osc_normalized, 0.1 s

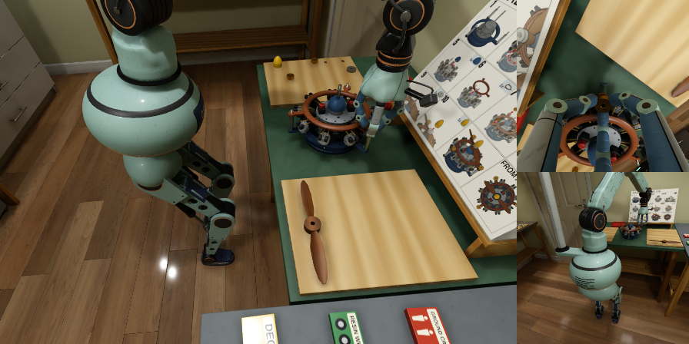R 477 -265 907, 0 1 -100, -100 -7 0, 18, tips 0 -17 145, 16 9 145, -14 8 146. Base. Camera 194 -765 1342, 3 67 -74, 100 -8 -4

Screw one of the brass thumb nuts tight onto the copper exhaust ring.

[-0.002, -0.001, 0.002, 0.001, 0.001, -0.167, 0.95, 0.000, -0.056, 0.037, 0.067, 0.042, 0.066, -0.071, 0.045, 0.069, 0.000, 0.000, 0.000]
